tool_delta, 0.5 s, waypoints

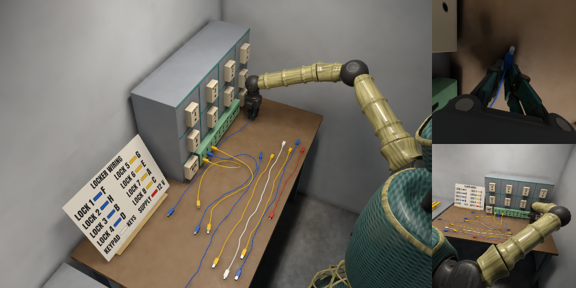R 206 1241 1473, 7 99 11, 84 0 -54, 14. Base. Camera 1265, 0 71 71, 100 0 0

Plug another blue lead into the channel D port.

R478513438516499473486 B500500500
